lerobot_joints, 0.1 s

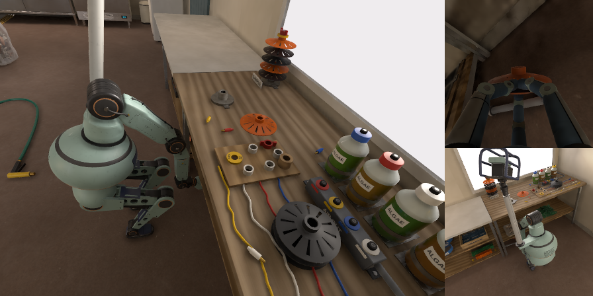R joints -7 118 49 0 -63 158, 478 87 118, 87 13 -48, -40 -40 -82, 0, tips 0 -8 144, 6 1 144, -8 4 145. Torso joints 26. Base. Camera 161 -806 1324, 27 69 -67, 95 -28 10
{"j1.pos": -7.5, "j2.pos": 118.4, "j3.pos": 49.2, "j4.pos": -0.1, "j5.pos": -62.6, "j6.pos": 158.2, "grip.pos": 0, "thumb_x.pos": 0.0, "thumb_y.pos": -7.9, "thumb_z.pos": 144.3, "index_x.pos": 5.7, "index_y.pos": 1.0, "index_z.pos": 143.9, "middle_x.pos": -7.8, "middle_y.pos": 3.9, "middle_z.pos": 144.9, "t1.pos": 25.6, "forward.pos": 0.0, "left.pos": 0.0, "turn_left.pos": 0.0}

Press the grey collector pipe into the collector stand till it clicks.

{"j1.pos": -6.6, "j2.pos": 117.8, "j3.pos": 50.7, "j4.pos": -3.0, "j5.pos": -63.4, "j6.pos": 158.3, "grip.pos": 12, "thumb_x.pos": 0.0, "thumb_y.pos": 9.5, "thumb_z.pos": 133.5, "index_x.pos": -17.8, "index_y.pos": -10.0, "index_z.pos": 125.0, "middle_x.pos": 16.3, "middle_y.pos": -11.9, "middle_z.pos": 124.8, "t1.pos": 25.6, "forward.pos": -0.1, "left.pos": 0.0, "turn_left.pos": 0.0}
